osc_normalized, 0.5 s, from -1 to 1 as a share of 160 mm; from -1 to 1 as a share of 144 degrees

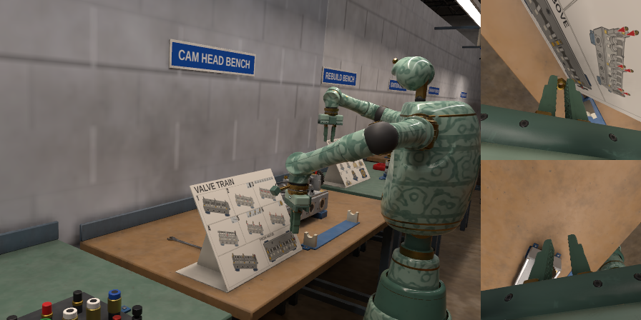R 433 -356 317, 0 0 -100, -90 -43 0, 22. L 402 428 94, 0 1 -100, 53 -85 -1, 12. Base. Camera 119 1770 534, 33 -93 -16, -94 -35 6

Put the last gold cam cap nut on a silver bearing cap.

[0.000, 0.000, 0.000, 0.000, 0.000, 0.000, 0.59, 0.043, -0.781, 0.316, 0.000, 0.000, 0.119, 0.99, 0.000, 0.000, 0.000]
